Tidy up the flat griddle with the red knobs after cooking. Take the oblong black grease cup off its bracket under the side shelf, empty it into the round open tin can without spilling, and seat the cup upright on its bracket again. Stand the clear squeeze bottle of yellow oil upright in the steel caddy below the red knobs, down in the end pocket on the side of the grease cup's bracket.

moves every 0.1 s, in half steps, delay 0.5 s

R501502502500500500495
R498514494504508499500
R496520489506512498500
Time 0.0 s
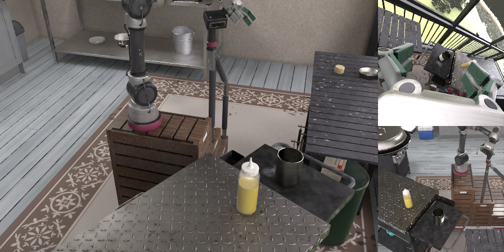C533 R565637665554552434440468426112

R497516493
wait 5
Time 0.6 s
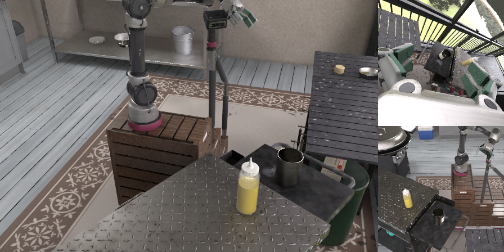C533 R565640664551553433436471429109

hold
R500502504
hold
R500502504
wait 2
R499502498500502500497
R494502479504506499500
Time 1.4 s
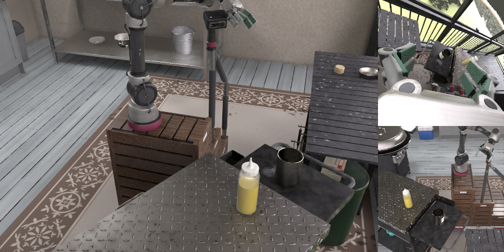C533 R565640664551553433436471429107

R486500452506512500493
R476498421510520498500
R473498401512526498488
R471498391513528495500
R471500389514528497495
R468508388514532497500
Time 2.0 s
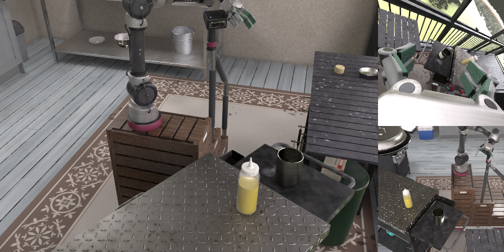C533 R564640662550554432435471429107

R469520390511534496494
R472542397511538496500
R473560407513542495493
R478582425511544496500
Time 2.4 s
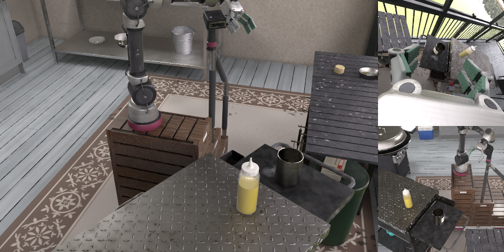C533 R559640643540559430424478439095

R480598441509542495495
R485610461507540495500
R491616476507538495495
R493620488507538497500
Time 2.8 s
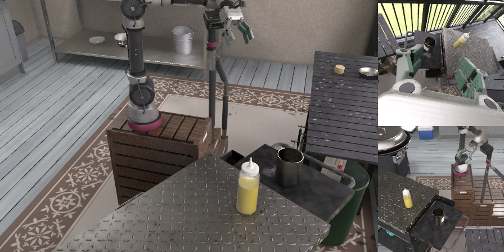C533 R553644620525565428411486456083

R493620492506536498495
R493620494505534496500
R493618494505534496494
R494618496505536496500
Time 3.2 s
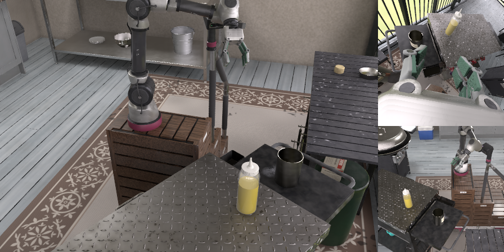C533 R548662607507570429402492483071

R495618498503538497493
R494620500501538497500
R492620501499540498493
R493618503497540499500
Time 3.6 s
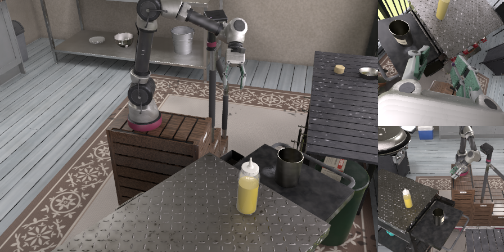C533 R547686604490573432401495509060

R495618504497540499497
R496618506497536499500
R495618504496532500500
R495616504496526500500
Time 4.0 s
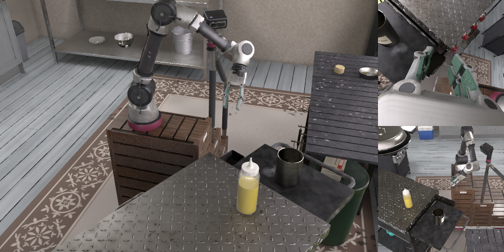C533 R546711603475574438406497535046

R497610503497522499500
R497586503497516499500
R499558503497508499500
R499528503
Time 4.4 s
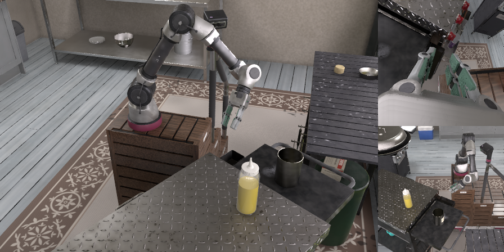C533 R545735603458573446420499560035

hold
hold
R499500503500502500500
hold
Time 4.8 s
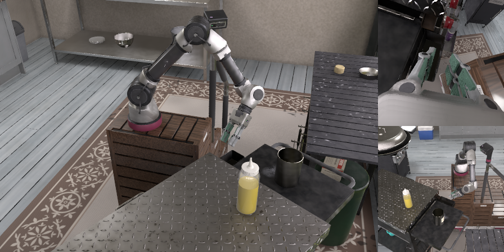C533 R544757603449571451431501572035

R499500503500500500500
R498502501
R494516496
R490532491500500500497
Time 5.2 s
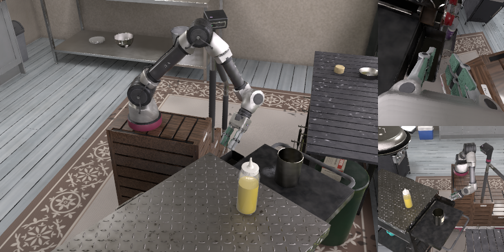C533 R544760604450571451431501573035

R484546487
R484552485
R484552487500500500492
R488548490500500500487
